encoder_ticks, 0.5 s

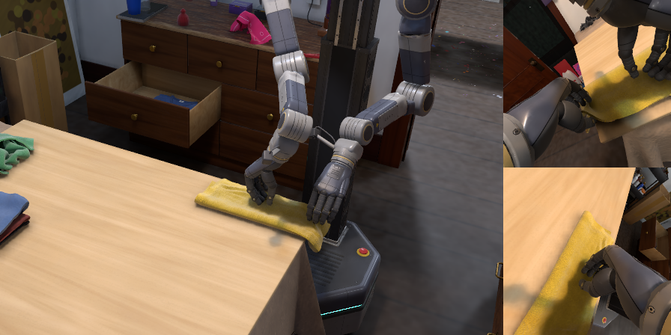R joints -43 47 27 40 -39 -95 120, 515 4 42, 3 26 -97, -7 -96 -26, 12, tips 15 33 124, 21 60 125, 4 61 125, -12 61 122, -28 63 109. L joints -78 -8 62 91 -6 -39 25, 497 139 36, 21 -10 -97, -98 -2 -21, 30, tips 15 -24 125, 21 -70 125, 4 -69 125, -12 -70 122, -28 -72 109. Torso joints 644. Base. Camera 1672 468 943, -77 -34 -54, -43 90 5
1562,2581,2355,2507,1606,970,3412,12,15,33,124,21,60,125,4,61,125,-12,61,122,-28,63,109,1158,1953,2754,3088,1981,1604,2337,30,15,-24,125,21,-70,125,4,-69,125,-12,-70,122,-28,-72,109,644,0,0,2048

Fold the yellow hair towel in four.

1563,2578,2355,2501,1607,978,3416,12,15,33,125,21,60,125,4,61,125,-12,61,122,-28,63,109,1158,1953,2754,3087,1981,1604,2337,30,15,-24,125,22,-70,125,4,-70,125,-12,-70,121,-28,-72,109,644,0,0,2048
